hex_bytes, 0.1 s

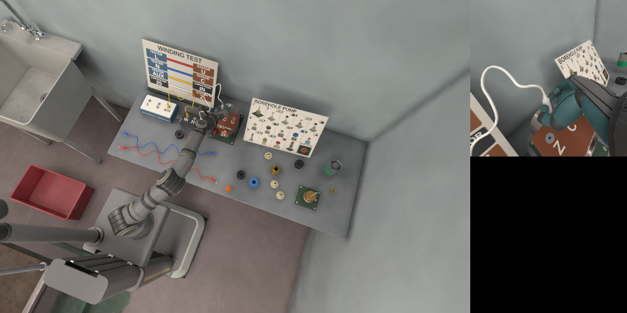R -40 1207 662, -4 57 82, 100 0 5, 3, tips 15 27 91, 15 48 92, 5 38 53. Base. Camera 1416, 2 95 31, 100 -2 0

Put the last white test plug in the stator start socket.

7DC7E0815800800800FFF800800800800800800800800800800800800
